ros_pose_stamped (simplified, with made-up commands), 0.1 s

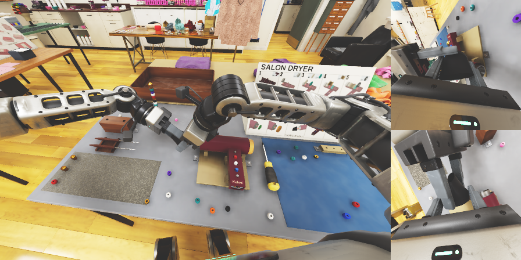R 374 -12 139, 25 43 -87, 87 -50 0, 56. L 375 -9 137, -43 -75 -50, 56 22 -80, 56. Base. Head -8 47. Camera 119 -11 456, 68 -9 -73, -13 -99 0
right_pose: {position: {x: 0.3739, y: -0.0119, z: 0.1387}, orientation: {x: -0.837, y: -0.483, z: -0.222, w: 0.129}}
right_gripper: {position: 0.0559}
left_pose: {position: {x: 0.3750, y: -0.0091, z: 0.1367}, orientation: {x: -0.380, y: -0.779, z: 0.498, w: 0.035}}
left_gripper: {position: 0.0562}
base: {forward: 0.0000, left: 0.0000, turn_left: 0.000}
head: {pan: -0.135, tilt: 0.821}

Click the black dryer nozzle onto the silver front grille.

right_pose: {position: {x: 0.3740, y: -0.0120, z: 0.1387}, orientation: {x: -0.837, y: -0.483, z: -0.222, w: 0.129}}
right_gripper: {position: 0.0425}
left_pose: {position: {x: 0.3748, y: -0.0090, z: 0.1367}, orientation: {x: -0.380, y: -0.779, z: 0.498, w: 0.036}}
left_gripper: {position: 0.0782}
